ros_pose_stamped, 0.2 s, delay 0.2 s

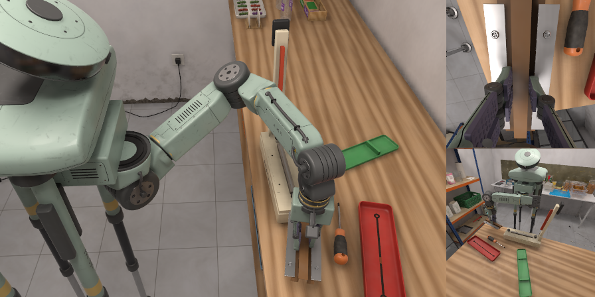R 639 -149 118, 0 0 -100, 98 -22 0, 20. Base. Camera 438 -662 889, 2 73 -68, 100 -4 -1
pose: {position: {x: 0.6386, y: -0.1489, z: 0.1183}, orientation: {x: 0.780, y: 0.626, z: 0.000, w: 0.002}}
gripper: {position: 0.0196}
base: {forward: 0.0000, left: 0.0000, turn_left: 0.000}

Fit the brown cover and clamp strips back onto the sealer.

pose: {position: {x: 0.6398, y: -0.0812, z: 0.1552}, orientation: {x: 0.760, y: 0.650, z: -0.001, w: -0.001}}
gripper: {position: 0.0104}
